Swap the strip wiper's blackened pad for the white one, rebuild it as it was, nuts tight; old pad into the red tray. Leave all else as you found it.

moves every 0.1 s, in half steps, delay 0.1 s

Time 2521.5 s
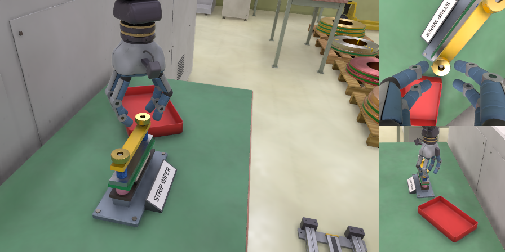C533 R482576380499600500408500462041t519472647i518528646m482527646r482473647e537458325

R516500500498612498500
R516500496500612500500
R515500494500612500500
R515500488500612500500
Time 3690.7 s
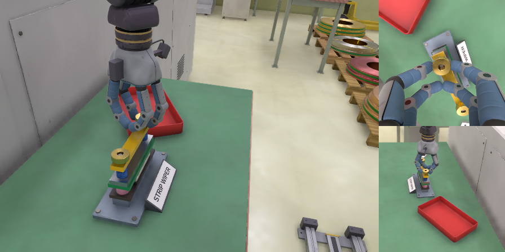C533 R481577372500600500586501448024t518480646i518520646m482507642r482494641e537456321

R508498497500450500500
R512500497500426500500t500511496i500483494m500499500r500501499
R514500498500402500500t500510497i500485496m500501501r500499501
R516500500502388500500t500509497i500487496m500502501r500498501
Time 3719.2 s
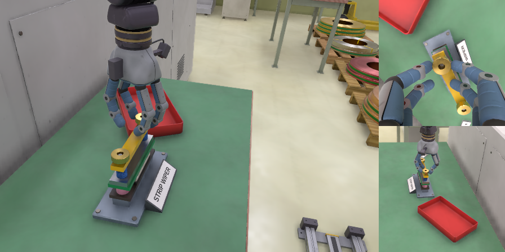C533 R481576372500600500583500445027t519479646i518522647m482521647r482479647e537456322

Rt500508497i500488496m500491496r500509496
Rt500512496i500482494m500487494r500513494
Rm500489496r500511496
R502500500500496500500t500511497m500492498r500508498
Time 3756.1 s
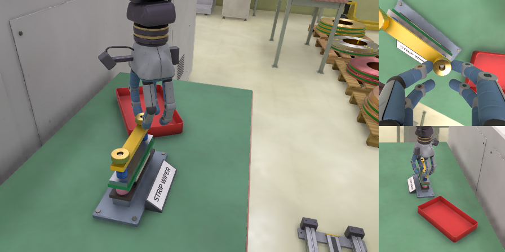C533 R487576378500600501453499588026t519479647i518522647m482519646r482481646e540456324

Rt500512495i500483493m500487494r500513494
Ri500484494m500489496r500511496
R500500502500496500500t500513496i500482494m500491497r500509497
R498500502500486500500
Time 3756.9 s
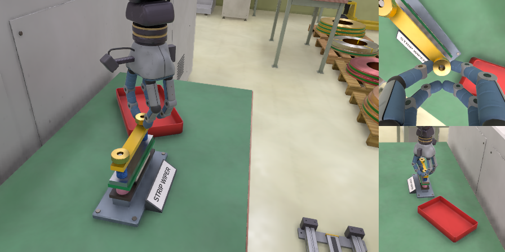C533 R487576379500600500432500573024t519481647i518521647m482507642r482492642e539456324

R485500508500394500500t499505498i500493498m500507502r500493502
R485498508502388500500t499504499i500495499m500507502r500494502
R484500504502388502500i500494498m500504501
R482500500500388502500t499508498i500491498m500499500r500501500
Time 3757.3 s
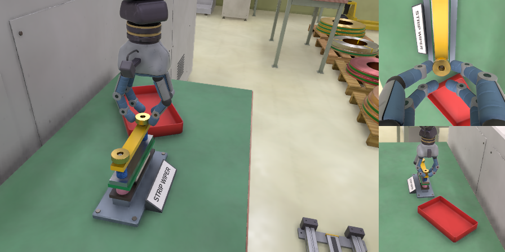C533 R484576380500600500400500508025t519480647i518521647m482515645r482486645e538458326

R481500496500388500500t499510496i500488496m500494498r500506498
R485500492502388500500t499511496
R485498492502388502500t499510497m500496499r500503499
R487498489502388502500t499509497i501491497m500500501
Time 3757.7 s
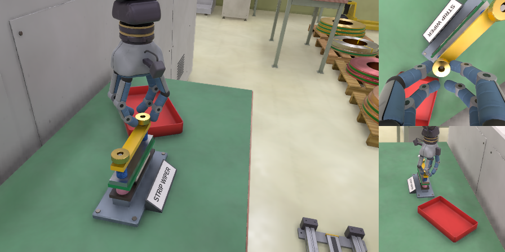C533 R480576379500600500430500429024t519480647i518520647m482510643r482490643e536458325

R490500485500388500500t499507498i501492498m500503501r500497501
R492500485502388500500i501493498
R496500482500388500500i501494498m500503501r500496501
R500500482500388502500t500506498i501493498
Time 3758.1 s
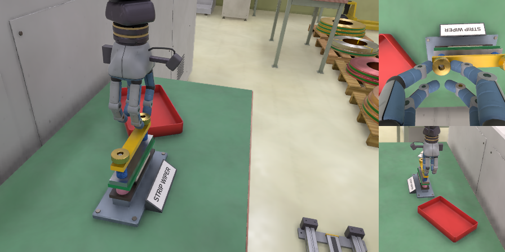C533 R479576376500600500501500400025t519479647i518521647m482513644r482487644e535458324

R502500484500400500500t500507498i501492498m500501500r500499500
R505500487502418500500t500508498i501492498m500499500r500501500
R503500492500446500500t499509497i501490497m500498499r500502499
R501500494500474500500t499509497i501490497r500503499
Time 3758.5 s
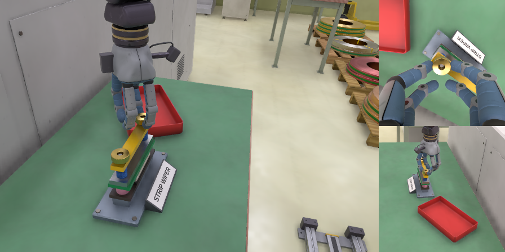C533 R479576373500600500555500417025t519480647i518520647m482513645r482487644e536457322

R502500498t499508497i501491497r500501500
Ri501492497m500501500r500499500
Rt500507498i501493498r500498501
R500500500500504500500t500504499i501496499m500501500r500499500
R500500500500510500500t500501500i500500501m500499500r500501500
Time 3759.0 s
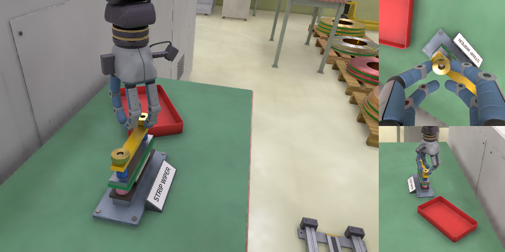C533 R480576373500600500558500418025t519479647i518520647m482513644r482487644e536457322

R498500502500520500500t500499500i500501500m500499500r500501500
R496500504500534500500i500501500m500501500r500500499
R497500508498560500500i500501500r500499500
R497500512498588500500t500499500i500501500m500502500r500498500
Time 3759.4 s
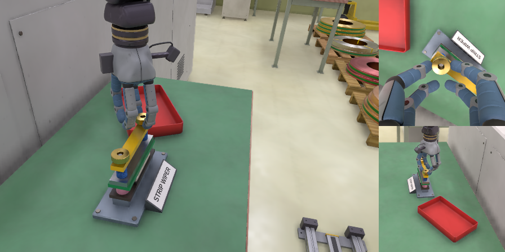C533 R479576374500600500542500409028t519477648i518522647m482513644r482488644e536457323

R500500516500608500500t500496500i500505500m500506501r500494501
R500500518500614500500t500492499i500507500m500512502r500488502
R504500518500616500500t500494499m500512502r500488502
R508502517498616500500t500498499i500503499m500509501r500490501
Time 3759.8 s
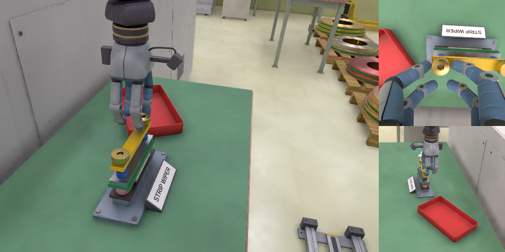C533 R479576377500600500470500405038t519472647i518526647m482520646r482480645e535458325

R512500513498616500500m500505501r500494501
R514500513498616500500
R515500508500616500500m500502500
R517502506500616498500
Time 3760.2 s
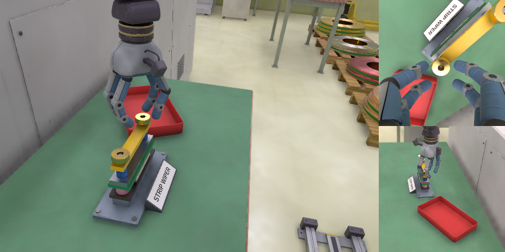C533 R481576380500600500410500457041t519471646i518528646m482527647r482473646e536458326

R518500500498616498500m500501500
R518500498498616500500
R517500494500616500500
R515500492500616500500
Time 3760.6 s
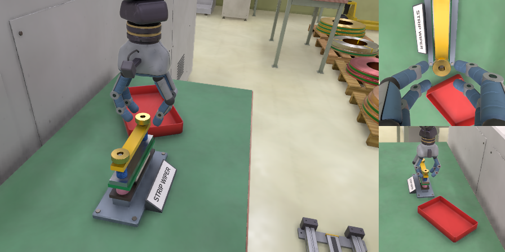C533 R485576380500600500407500536041t519471646i518528646m482528647r482473646e538457325

R513500488500616500500
R509500487498616500500
R506500483498616500500
R504500483498616500500
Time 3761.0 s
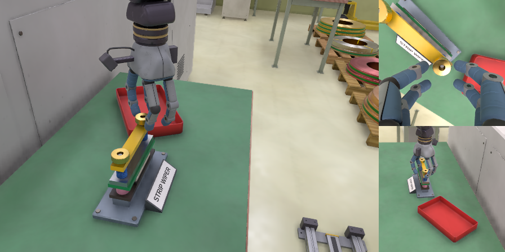C533 R487576377500600500462500592041t519471646i518528646m482528647r482472646e540456323

R502500482500616500500
R498502482500616498500
R494500483498616500500
R488500487498616500500
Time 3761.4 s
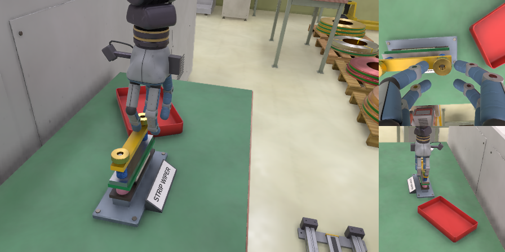C533 R488576374500600500531500595041t519471646i518528646m482528647r482472646e540455322

R486498487500616500500
R485500490500616498500
R485500494498616500500
R484502498498616500500
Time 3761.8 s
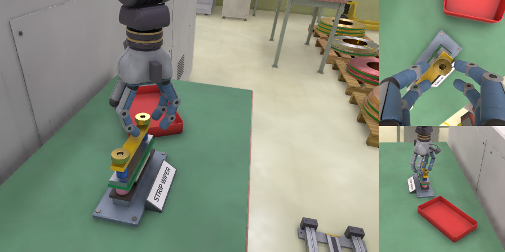C533 R485576371500600500594500533041t519471646i518528646m482528647r482472646e539455321

R482500500500616500500
R482500502500616500500
R486500504498592500500
R494500503498548500500
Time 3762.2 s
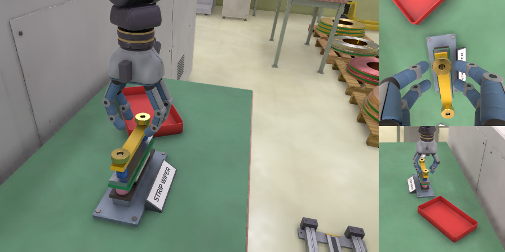C533 R481576372500600500589500455041t519471646i518528646m482528647r482472646e537456321

R498500502500514500500
hold
hold
Rt500503500i500497500m500496500r500503500
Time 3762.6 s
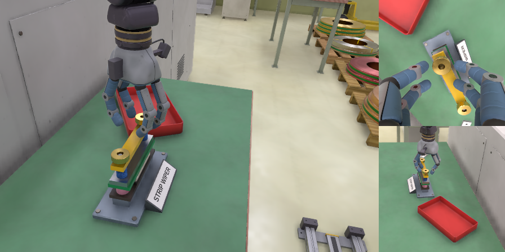C533 R481576372500600500583500445041t519471646i518528646m482528647r482473646e537456322

Rt500507500i500494500m500495500r500505500
Rt500510500i500491500m500495500
Rt500505500i500496500m500495500r500505500
Rt500504500i500496500m500495500r500504500
Rt500499500i500501500m500495500r500504500
